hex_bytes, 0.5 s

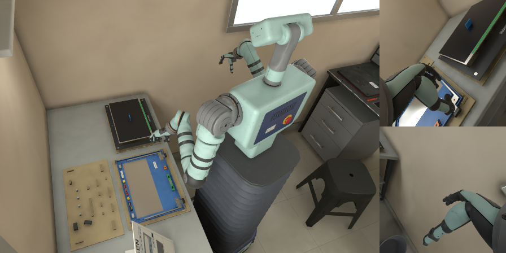R 296 944 1353, 0 100 0, -59 0 81, 81, tips 13 -10 103, 18 89 104, 3 90 105. L -50 1106 901, -1 100 0, 99 1 13, 24, tips 13 -14 91, 13 -66 92, 5 -37 62. Base. Camera 2005, 7 73 68, 100 -9 0

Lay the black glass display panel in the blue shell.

8078017FF800800800000800800800800800800800800800A7760080680E7F9C67BE77FF7D27FA80083F7F97F98017F4800800800
